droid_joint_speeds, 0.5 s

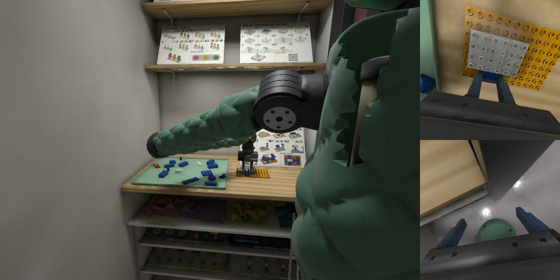R joints 60 39 -99 143 -146 98 -76, 423 -61 24, 34 0 -94, 0 -100 0, 110. L joints 36 65 -49 116 67 -90 53, 633 403 25, 0 0 -100, 17 -98 0, 30. Torso joints 759. Base. Camera -505 241 472, 92 31 -22, 32 -95 0

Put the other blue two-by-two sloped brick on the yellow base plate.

[0.00, 0.00, 0.00, 0.00, 0.00, 0.00, 0.00, 0.00, 0.00, 0.01, 0.00, 0.01, 0.01, 0.00, 0.00, 0.61, 0.000, 0.000, 0.000, 0.000]
